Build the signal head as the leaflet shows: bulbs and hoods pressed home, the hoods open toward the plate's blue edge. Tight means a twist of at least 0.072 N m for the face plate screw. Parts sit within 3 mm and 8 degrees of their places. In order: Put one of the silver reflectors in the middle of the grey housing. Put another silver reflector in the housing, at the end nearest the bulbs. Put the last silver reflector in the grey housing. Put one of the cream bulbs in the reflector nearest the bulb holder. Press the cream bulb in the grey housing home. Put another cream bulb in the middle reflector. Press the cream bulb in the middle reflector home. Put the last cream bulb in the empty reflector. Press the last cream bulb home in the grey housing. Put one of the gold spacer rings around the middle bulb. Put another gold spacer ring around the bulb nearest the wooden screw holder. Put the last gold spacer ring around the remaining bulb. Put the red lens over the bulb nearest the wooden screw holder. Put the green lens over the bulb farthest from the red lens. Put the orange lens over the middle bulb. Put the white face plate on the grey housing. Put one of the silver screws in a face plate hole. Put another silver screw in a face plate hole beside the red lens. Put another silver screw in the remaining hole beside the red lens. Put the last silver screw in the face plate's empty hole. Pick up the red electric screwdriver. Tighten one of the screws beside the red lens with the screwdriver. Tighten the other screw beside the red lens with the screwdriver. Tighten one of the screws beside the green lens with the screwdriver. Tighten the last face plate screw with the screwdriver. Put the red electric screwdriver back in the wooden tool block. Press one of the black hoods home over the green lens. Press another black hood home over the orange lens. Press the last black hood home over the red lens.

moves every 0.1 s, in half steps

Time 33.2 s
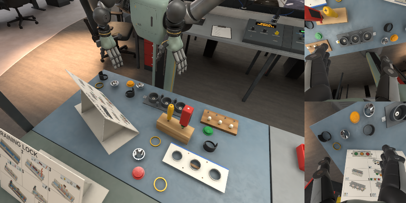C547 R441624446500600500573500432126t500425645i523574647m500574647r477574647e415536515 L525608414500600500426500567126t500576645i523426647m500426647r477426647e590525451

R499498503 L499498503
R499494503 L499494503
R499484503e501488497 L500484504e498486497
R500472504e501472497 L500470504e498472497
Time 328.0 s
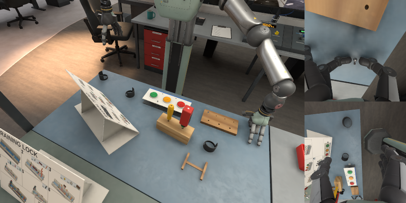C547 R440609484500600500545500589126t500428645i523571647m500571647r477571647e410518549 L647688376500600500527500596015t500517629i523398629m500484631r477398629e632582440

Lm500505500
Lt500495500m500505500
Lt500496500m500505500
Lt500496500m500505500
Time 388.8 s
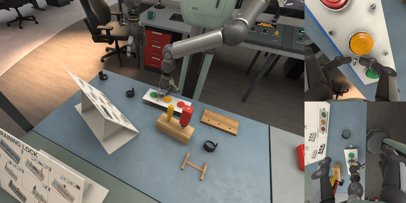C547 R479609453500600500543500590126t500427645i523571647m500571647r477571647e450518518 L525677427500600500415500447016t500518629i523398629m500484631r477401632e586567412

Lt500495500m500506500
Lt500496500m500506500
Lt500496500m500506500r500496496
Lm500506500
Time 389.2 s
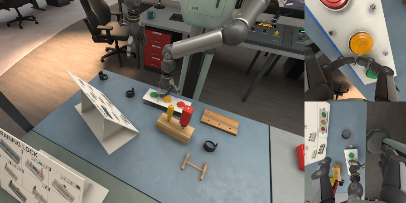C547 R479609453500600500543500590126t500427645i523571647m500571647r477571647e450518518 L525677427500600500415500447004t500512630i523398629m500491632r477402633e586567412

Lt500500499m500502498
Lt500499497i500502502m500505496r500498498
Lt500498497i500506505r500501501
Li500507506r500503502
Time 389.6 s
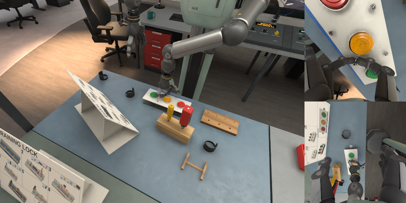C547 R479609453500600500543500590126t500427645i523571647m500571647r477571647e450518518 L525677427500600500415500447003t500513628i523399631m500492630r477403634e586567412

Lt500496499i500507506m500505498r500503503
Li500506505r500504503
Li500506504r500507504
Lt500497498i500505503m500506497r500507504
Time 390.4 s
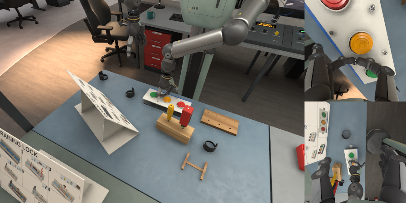C547 R479609453500600500543500590126t500427645i523571647m500571647r477571647e450518518 L525676427500600500415500447002t500512629i523414642m500492631r477417643e587567411

L504476502r500504502
L502470503501508502500
L500464504500522500500
L499460506500532500500
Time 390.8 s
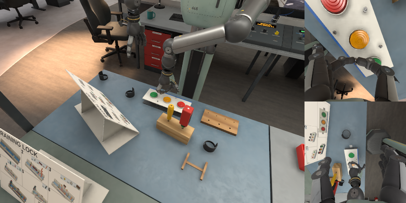C547 R479609453500600500543500590126t500427645i523571647m500571647r477571647e450518518 L525669427500600500410500457002t500512629i523413642m500492631r477420644e587563410

L496458509500536500500
L496460512500536500500
L494462513498534501500
L494468513500528500500
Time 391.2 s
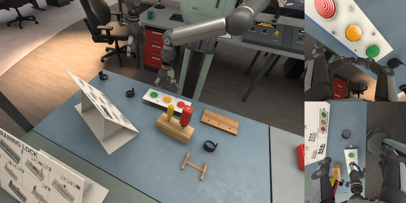C547 R479609453500600500543500590126t500427645i523571647m500571647r477571647e450518518 L523662429500600500402500479002t500512629i523413642m500492631r477420644e586555410

L495474515500522500500
L495482510500516500500
L499490506500508500500
hold
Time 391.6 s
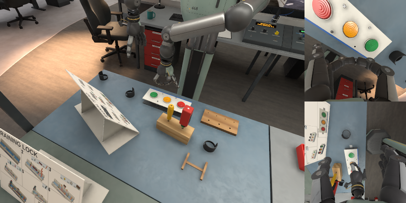C547 R479609453500600500543500590126t500427645i523571647m500571647r477571647e450518518 L522658431500600500400500491002t500512629i523413642m500492631r477420644e584552411

hold
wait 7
L504498500
B499499500
L505498497 B498497500
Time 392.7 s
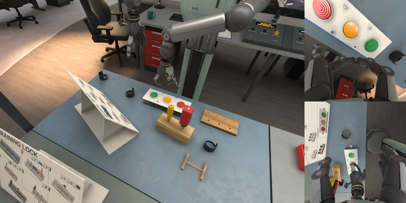C547 R479609453500600500543500590126t500427645i523571647m500571647r477571647e450518518 L522658431500600500400500491002t500512629i523413642m500492631r477420644e584552411

L507498496 B498497500
L506498494 B498497500
L507498493 B497496500
L508500490 B497495500
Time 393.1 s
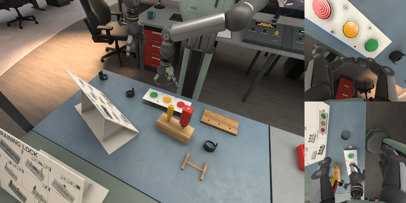C547 R477609455500600500543500590126t500427645i523571647m500571647r477571647e449518520 L522658431500600500400500491002t500512629i523413642m500492631r477420644e584552412

L508498490 B497495500
L510498489 B496495500
L511498488 B495494500
L511498488 B495493500
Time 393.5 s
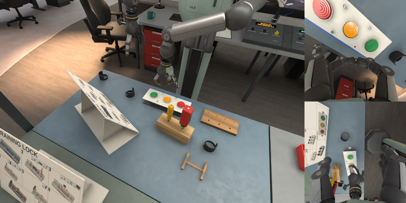C547 R476609458500600500543500590126t500427645i523571647m500571647r477571647e447518522 L522658431500600500400500491002t500512629i523413642m500492631r477420644e585552414

L510498486 B495493500
L511500484 B495492500
L513500483 B495492500
L514498481 B494491500
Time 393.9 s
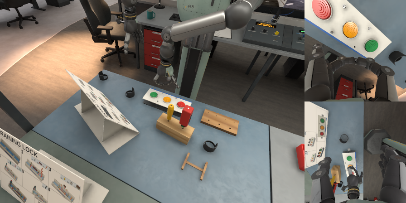C547 R474609462500600500543500590126t500427645i523571647m500571647r477571647e445518526 L522658431500600500400500491002t500512629i523413642m500492631r477420644e585551416

L514498481 B493491500
L515498483 B493490500
L516498480 B493490500
L517498478 B493489500
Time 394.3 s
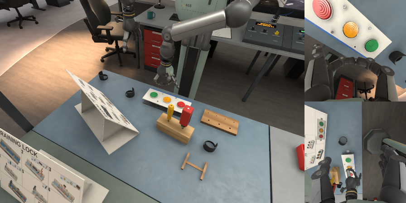C547 R471609467500600500543500590126t500427645i523571647m500571647r477571647e443518531 L522658431500600500400500491002t500512629i523413642m500492631r477420644e586551418

L517498478 B493489500
L517498478e512494492 B492489500
L516498476e510490494 B492489500
L518498477 B492488500
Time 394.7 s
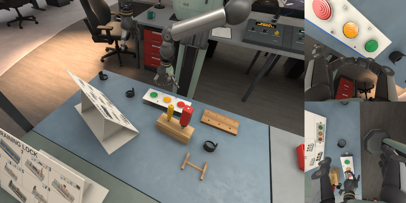C547 R469609471500600500543500590126t500427645i523571647m500571647r477571647e440519536 L522658431500600500400500491002t500512629i523413642m500492631r477420644e586549422

L517498475 B491487500
L517498475 B491487500
L517498475 B491488500
L519500474 B491487500
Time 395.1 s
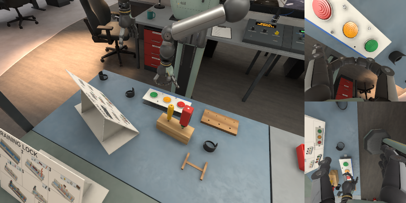C547 R465609477500600500543500590126t500427645i523571647m500571647r477571647e436519542 L522658431500600500400500491002t500512629i523413642m500492631r477420644e586549426

L520500471 B490486500
L520498471 B491486500
L519498474 B491487500
L520498471 B490486500
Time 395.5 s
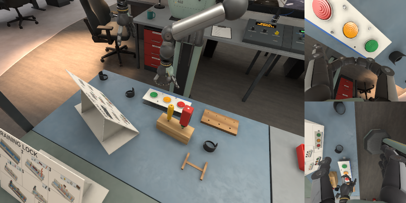C547 R461609484500600500543500590126t500427645i523571647m500571647r477571647e433519548 L522658431500600500400500491002t500512629i523413642m500492631r477420644e586548431

L520498471 B490486500
L521498473 B490486500
L521498473 B490486500
L520498471 B490486500
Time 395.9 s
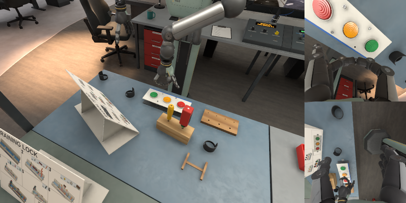C547 R458609491500600500543500590126t500427645i523571647m500571647r477571647e429519555 L522658431500600500400500491002t500512629i523413642m500492631r477420644e586548436

L520498471 B491486500
L520500471498500501500 B491486500
L520500471 B490486500
L520498471 B490486500
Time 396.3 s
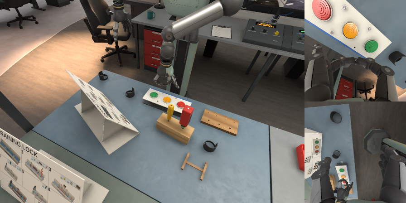C547 R454609497500600500543500590126t500427645i523571647m500571647r477571647e425519562 L522658431500600500400500491002t500512629i523413642m500492631r477420644e586547442

L520496471 B490486500
L520498471 B490486500
L519500474 B490486500
L519498474 B491487500
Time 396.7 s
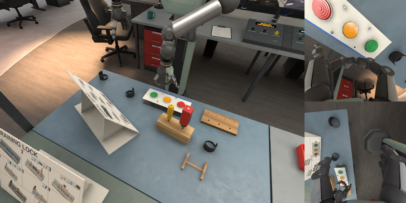C547 R451609503500600500543500590126t500427645i523571647m500571647r477571647e422519568 L522658431500600500400500491002t500512629i523413642m500492631r477420644e584547448

L518498472 B491487500
L519498474 B491487500
L520500475 B491487500
L518498477 B492488500
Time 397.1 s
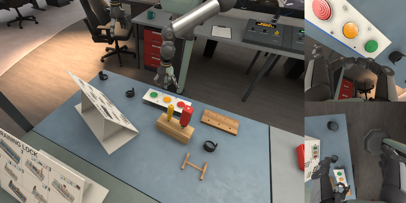C547 R447609510500600500543500590126t500427645i523571647m500571647r477571647e418519574 L523658431500600500400500491002t500512629i523413642m500492631r477420644e583547453

L516498476 B492488500
L517498475 B492488500
L517500478 B492488500
L515498479 B492489500
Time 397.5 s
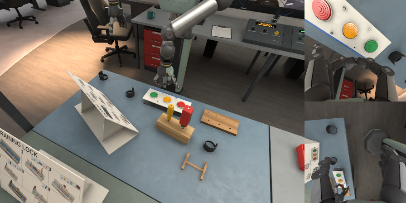C547 R443609516500600500543500590126t500427645i523571647m500571647r477571647e415519580 L522658431500600500400500491002t500512629i523413642m500492631r477420644e581547459

L515498479 B492489500
L516498480 B493490500
L516500480 B493490500
L514500481 B494491500
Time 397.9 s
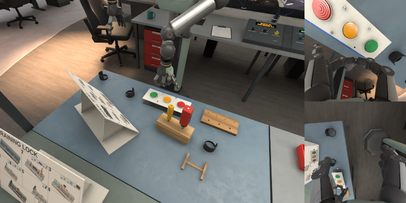C547 R441609520500600500543500590126t500427645i523571647m500571647r477571647e412519585 L523658431500600500400500491002t500512629i523413642m500492631r477420644e579548463

L513498483 B494491500
L511498484 B494492500
L512498485 B494492500
L513498487 B495492500
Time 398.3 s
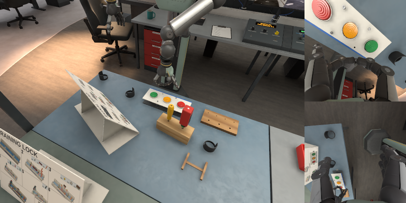C547 R439609524500600500543500590126t500427645i523571647m500571647r477571647e410519589 L523658431500600500400500491002t500512629i523413642m500492631r477420644e577548467

L510498486 B495493500
L509500487 B496494500
L510500489 B496494500
L511498491 B496495500
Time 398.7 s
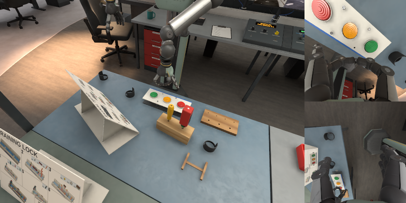C547 R437609527500600500543500590126t500427645i523571647m500571647r477571647e408519592 L522658431500600500400500491002t500512629i523413642m500492631r477420644e575548470

L507498493 B496495500
L508498495 B497496500
L507498496 B498497500
L506498494 B498497500
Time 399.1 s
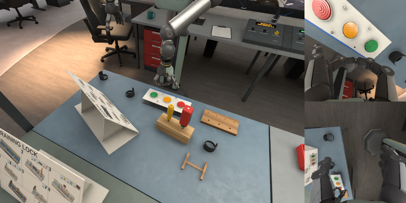C547 R436609529500600500543500590126t500427645i523571647m500571647r477571647e407519594 L523658431500600500400500491002t500512629i523413642m500492631r477420644e575548472

hold
L504500500 B499498500
L504498500
hold
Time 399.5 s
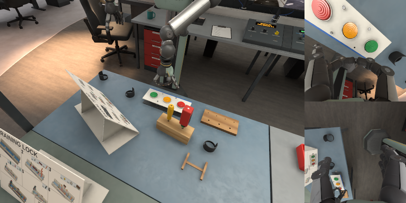C547 R436609530500600500543500590126t500427645i523571647m500571647r477571647e407519595 L522658431500600500400500491002t500512629i523413642m500492631r477420644e574549473

hold
hold
L502498503490500499500
L502498503482500497500
L502498503477500498500
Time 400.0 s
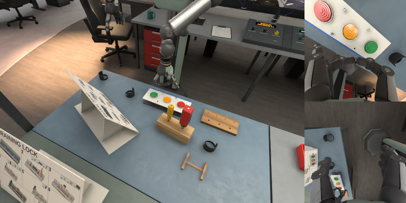C547 R436609530500600500543500590126t500427645i523571647m500571647r477571647e407519595 L523658431501600493400500491002t500512629i523413642m500492631r477420644e576547473

L502500503476502499500
L502500503473502498500e511504498
L502500503470500498500e511510498
L502502503470500498500
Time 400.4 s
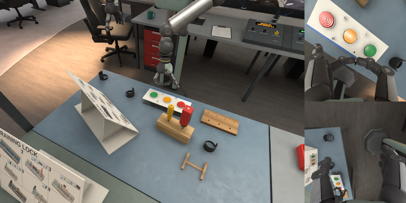C547 R436609530500600500543500590126t500427645i523571647m500571647r477571647e407518595 L523658431502597476400500492002t500512629i523413642m500492631r477420644e579547472

L502504503467500497500
L500504504466500498500
L502504503466502498500e491522501
L502506503465502496500e489540502
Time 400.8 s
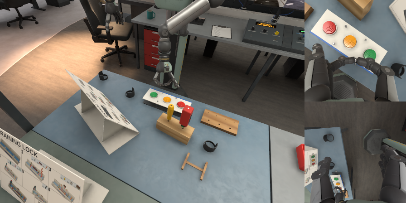C547 R436609530500600500543500590126t500427645i523571647m500571647r477571647e407518594 L523659431503587450400500493002t500512629i523413642m500492631r477420644e578549472

L505508504465500496500
L502508503466500498500e475540506
L502508503464500499500e477548508
L503512505463500498500e469554510
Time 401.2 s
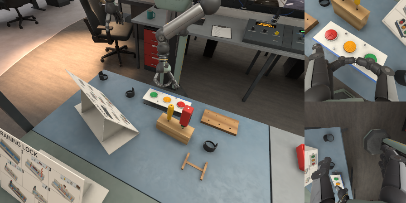C547 R436609530500600500543500590126t500427645i523571647m500571647r477571647e407519595 L523660431504573431400500493002t500512629i523413642m500492631r477420644e574558473

L503512505463500498500
L504512502465500496500
L504512502466502498500e471568525
L502512503466502498500e486578526
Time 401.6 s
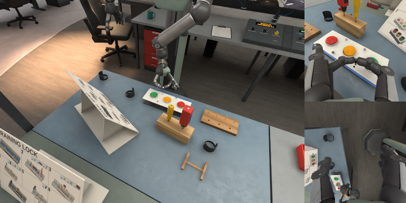C547 R436609530500600500543500590126t500427645i523571647m500571647r477571647e407519595 L523663431505551414400500494002t500512629i523413642m500492631r477420644e566571477

L505514504466500498500e489584528
L505514504468500499500e495576529
L505514504471500499500e499568529
L504512502471500499500e498554527
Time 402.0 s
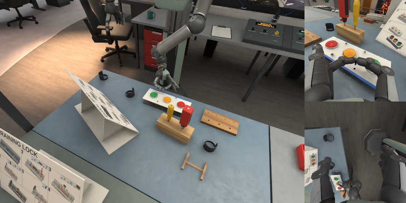C547 R436609530500600500543500590126t500427645i523571647m500571647r477571647e407519594 L523666431505527404400500495002t500512629i523413642m500492631r477420644e566588484

L504512502473502498500e494540525
L505510504476502499500e488530522
L505510504478502500500e481524522
L504504502487500501500
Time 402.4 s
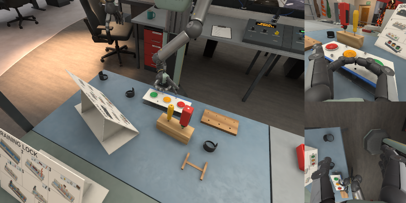C547 R436609530500600500543500590126t500427645i523571647m500571647r477571647e407519595 L523668431504510401400500496002t500512629i523413642m500492631r477420644e564596489

hold
hold
hold
hold
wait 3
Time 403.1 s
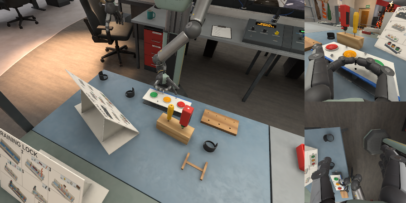C547 R436609530500600500543500590126t500427645i523571647m500571647r477571647e407519594 L523668431504507400400500496002t500512629i523413642m500492631r477420644e564597490

L501504502
L499508503
L499512503
L501512502
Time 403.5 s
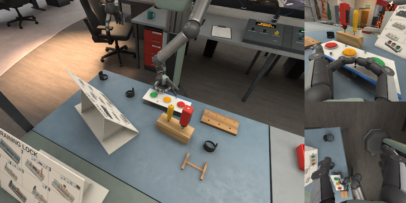C547 R436609530500600500543500590126t500427645i523571647m500571647r477571647e407519594 L523670431504507400400500496002t500512629i523413642m500492631r477420644e562597491

hold
L502500503t500497499m500507496r500502500
hold
hold
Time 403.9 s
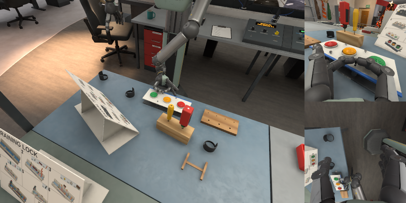C547 R436609530500600500543500590126t500427645i523571647m500571647r477571647e407519594 L523672432504507400400500496002t500512629i523413642m500492631r477422645e561598492

hold
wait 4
L503500501
L504502500
hold
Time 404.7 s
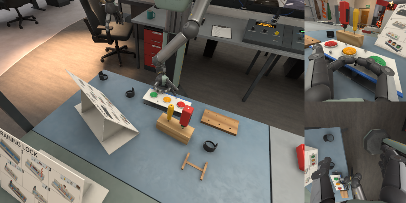C547 R436609530500600500543500590126t500427645i523571647m500571647r477571647e407519594 L523672431504507400400500496002t500512629i523413642m500492631r477422645e561598492

hold
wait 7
L502500503
L502502503
L504504502
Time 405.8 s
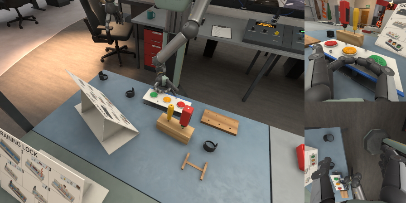C547 R436609530500600500543500590126t500427645i523571647m500571647r477571647e407519594 L523673431504507400400500496002t500512629i523413642m500492631r477422645e561598492

hold
hold
hold
hold
hold
L502498503
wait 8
L501498502
hold
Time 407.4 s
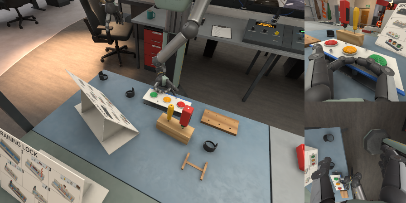C547 R436609530500600500543500590126t500427645i523571647m500571647r477571647e407519594 L523673432504507400400500496002t500512629i523413642m500492631r477422645e560598492

L501500502
L503502501
L503502501
L504502502
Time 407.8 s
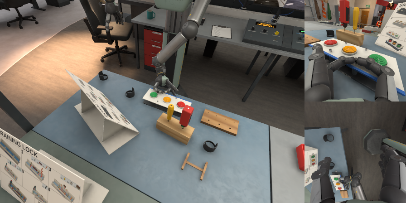C547 R436609530500600500543500590126t500427645i523571647m500571647r477571647e407519594 L523673431504507400400499496002t500513629i523413642m500492631r477422645e560598493

hold
hold
hold
L501498502
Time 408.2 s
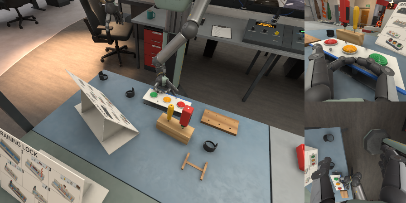C547 R436609530500600500543500590126t500427645i523571647m500571647r477571647e407519594 L523674432504507400400500496002t500513629i523413642m500492631r477422645e560598493

hold
hold
hold
hold
